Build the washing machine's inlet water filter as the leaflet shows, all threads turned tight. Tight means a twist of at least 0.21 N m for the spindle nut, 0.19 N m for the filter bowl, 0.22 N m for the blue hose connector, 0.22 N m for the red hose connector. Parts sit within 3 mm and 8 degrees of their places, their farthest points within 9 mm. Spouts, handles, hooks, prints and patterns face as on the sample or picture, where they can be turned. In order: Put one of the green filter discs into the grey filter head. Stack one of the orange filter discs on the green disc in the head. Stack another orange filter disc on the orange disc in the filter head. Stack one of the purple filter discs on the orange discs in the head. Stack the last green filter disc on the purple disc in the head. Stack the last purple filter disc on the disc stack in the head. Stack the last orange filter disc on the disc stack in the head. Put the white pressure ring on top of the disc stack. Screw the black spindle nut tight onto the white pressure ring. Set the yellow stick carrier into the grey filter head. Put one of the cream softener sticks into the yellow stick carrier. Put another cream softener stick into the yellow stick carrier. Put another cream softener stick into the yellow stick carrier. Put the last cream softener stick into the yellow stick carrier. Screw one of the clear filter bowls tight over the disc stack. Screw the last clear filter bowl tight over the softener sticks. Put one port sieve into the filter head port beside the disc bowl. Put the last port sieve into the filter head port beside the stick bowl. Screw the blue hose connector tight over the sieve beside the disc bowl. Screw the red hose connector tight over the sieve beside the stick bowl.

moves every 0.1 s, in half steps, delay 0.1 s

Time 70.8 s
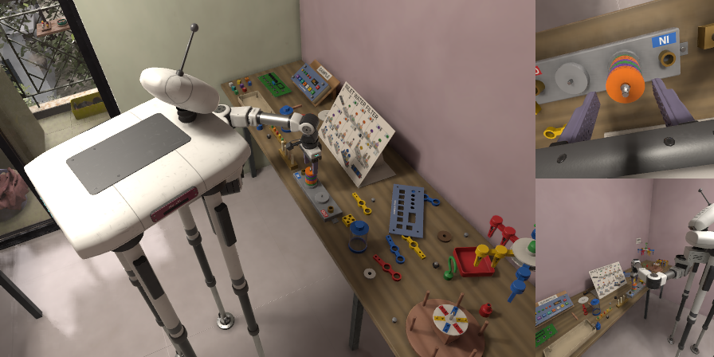C545 R515804561500600500462500592064e428749586

R540472403
R545496385500500500497
R547502381
R547502381
R547500381
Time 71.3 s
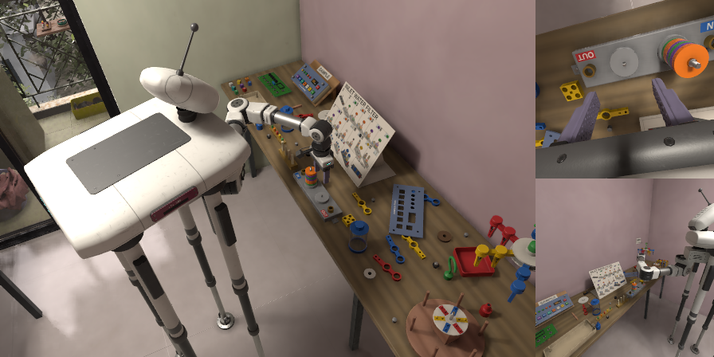C545 R525797536500600501462499592064e450743586

R547502381
R547502381
R547500381
R547500381
R545500381498500498497
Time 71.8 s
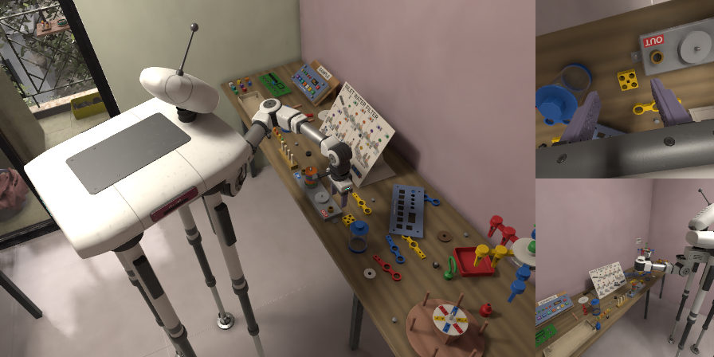C545 R537797503500600501462499592061e482740574

R545502381e596506422
R547502383
R547502383
R547506383
R545518385
